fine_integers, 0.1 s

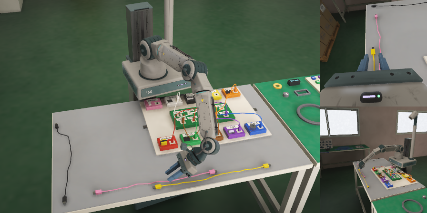R 698 -171 64, -11 -78 -62, -99 15 0, 29. Base. Camera 1617 -583 1241, -73 29 -62, 37 93 0
69822,-17056,6400,15312,-17818,7529,2947,0,0,0

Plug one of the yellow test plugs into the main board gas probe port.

69678,-18494,5689,15312,-17818,7528,2547,-23,0,-1
